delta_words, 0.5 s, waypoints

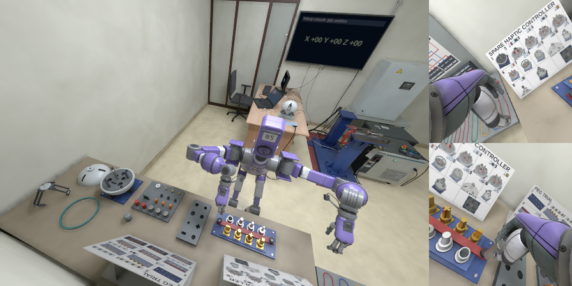R 93 836 453, 0 100 0, -31 0 -95, 17, tips 15 31 124, 24 63 125, 6 63 125, -10 42 56. L 569 757 266, 0 100 0, 31 0 95, 50, tips 15 -14 124, 24 -80 125, 6 -79 125, -10 -40 66. Base. Camera 1000, 3 63 78, 100 -6 0

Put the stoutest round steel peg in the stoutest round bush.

R right 57 down 32 near 8 tipaway 0 close 15t502519494i498490497m499490497r500499500 L right 0 open 1t500500500m500499500r500500500 B500500500
